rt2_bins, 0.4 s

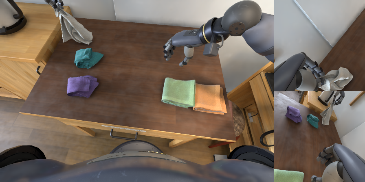R 454 -144 957, -1 0 -100, 57 82 0, 40, tips 15 20 124, 21 74 125, 4 75 125, -12 75 122, -28 77 110. L 709 339 1008, 7 -4 -100, -88 47 -8, 4, tips 15 -37 125, 22 -53 126, 4 -57 124, -12 -50 121, -28 -51 110. Base. Head 0 62. Camera 115 0 1347, 47 0 -88, 0 -100 0

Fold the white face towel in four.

0 128 128 128 128 128 128 149 128 128 128 128 128 128 128 128 128 128 128 128 128 128 128 119 117 173 131 134 121 255 128 128 128 128 128 128 128 128 128 128 128 128 128 128 128 128 128 128 128 128
